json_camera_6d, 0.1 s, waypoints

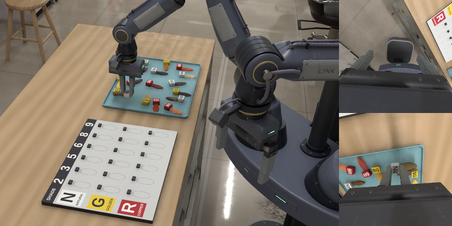R -143 -76 1526, -3 81 59, -97 -18 19, 19. L 143 92 884, -3 80 59, -59 -49 64, 110. Camera 1748, 3 -80 -59
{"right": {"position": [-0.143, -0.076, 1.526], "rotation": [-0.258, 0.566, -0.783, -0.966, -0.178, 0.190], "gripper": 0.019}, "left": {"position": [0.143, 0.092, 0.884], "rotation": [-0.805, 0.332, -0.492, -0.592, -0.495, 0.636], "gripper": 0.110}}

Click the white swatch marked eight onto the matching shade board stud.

{"right": {"position": [-0.157, -0.080, 1.487], "rotation": [-0.661, 0.427, -0.617, -0.750, -0.411, 0.519], "gripper": 0.000}, "left": {"position": [0.143, 0.092, 0.884], "rotation": [-0.805, 0.332, -0.492, -0.593, -0.495, 0.635], "gripper": 0.110}}
